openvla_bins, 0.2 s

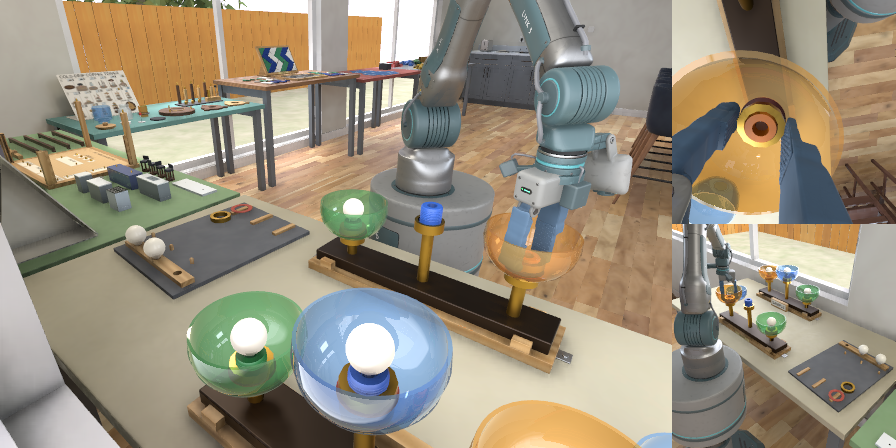R 330 47 650, 4 88 47, 89 -24 38, 54. Base. Camera 484, 1 -90 -44

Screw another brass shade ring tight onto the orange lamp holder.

130 132 121 126 202 164 126 128 128 128
